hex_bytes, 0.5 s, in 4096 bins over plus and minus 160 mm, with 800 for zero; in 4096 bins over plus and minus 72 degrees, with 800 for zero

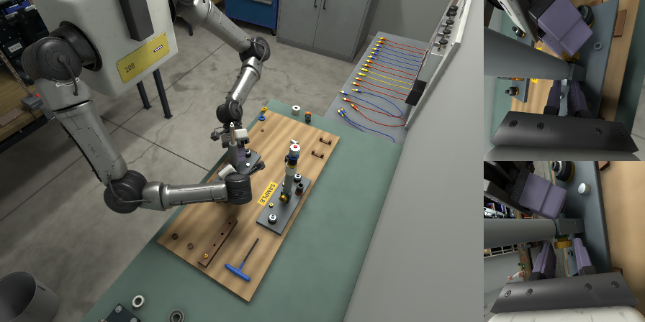R -57 801 607, -23 58 78, 59 72 -36, 33. L -21 801 671, 18 65 -73, -66 64 40, 15. Base. Camera 865, -1 77 64, 100 1 0

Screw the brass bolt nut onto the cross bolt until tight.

8058057F88137FC7F7A5B800800800800800800E92800800800
